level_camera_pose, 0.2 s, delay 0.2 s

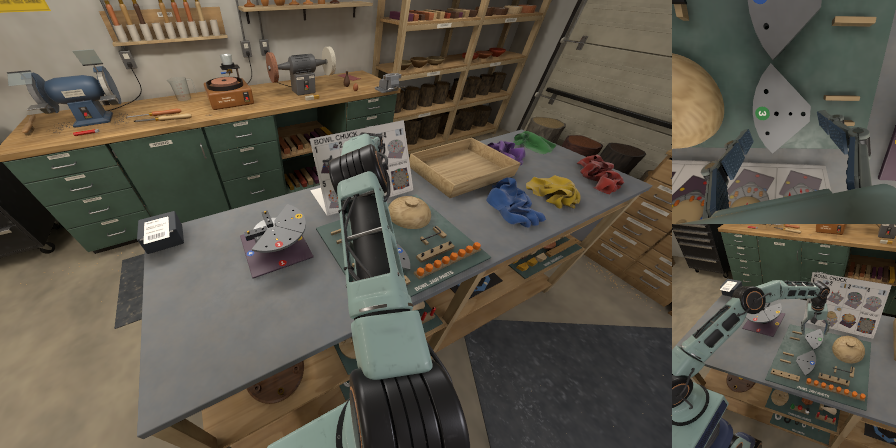R 102 656 753, 0 100 0, -74 0 -67, 110. Base. Camera 716, 0 68 73, 100 0 0
R526664438500600500426500433110 B500500500

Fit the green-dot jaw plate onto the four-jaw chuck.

R526670439499600500427499432110
